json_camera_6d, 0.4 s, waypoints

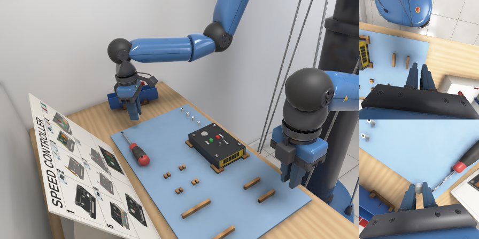R -150 -19 921, 10 81 58, -17 58 -79, 21. L 245 130 594, 10 81 57, 51 45 -73, 12. Camera 566, -10 -81 -57
{"right": {"position": [-0.150, -0.019, 0.921], "rotation": [0.980, 0.018, -0.197, -0.170, 0.584, -0.794], "gripper": 0.021}, "left": {"position": [0.245, 0.130, 0.594], "rotation": [0.853, -0.369, 0.369, 0.512, 0.450, -0.732], "gripper": 0.012}}

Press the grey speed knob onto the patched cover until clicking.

{"right": {"position": [-0.107, -0.030, 0.877], "rotation": [0.994, -0.091, -0.055, 0.008, 0.580, -0.814], "gripper": 0.000}, "left": {"position": [0.245, 0.130, 0.594], "rotation": [0.853, -0.369, 0.370, 0.512, 0.450, -0.732], "gripper": 0.012}}
